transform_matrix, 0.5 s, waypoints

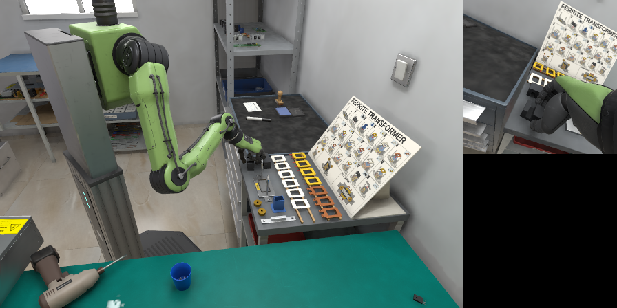R 380 -299 880, 13 11 -99, 73 -68 2, 35, tips 15 22 124, 24 71 125, 6 72 125, -10 40 66. Base. Camera -313 -947 1519, 57 62 -54, 74 -68 -1
matrix: 0.669 0.732 0.129 0.380 0.723 -0.681 0.113 -0.299 0.171 0.018 -0.985 0.880; gripper: 0.035; thumb: 0.015 0.022 0.124; index: 0.024 0.071 0.125; middle: 0.006 0.072 0.125; ring: -0.010 0.040 0.066
base: 0.000 0.000 0.000

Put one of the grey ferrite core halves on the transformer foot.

matrix: 0.669 0.732 0.130 0.380 0.723 -0.681 0.112 -0.299 0.171 0.019 -0.985 0.880; gripper: 0.022; thumb: 0.015 0.029 0.124; index: 0.024 0.063 0.126; middle: 0.006 0.066 0.125; ring: -0.010 0.040 0.065
base: 0.000 0.000 0.001
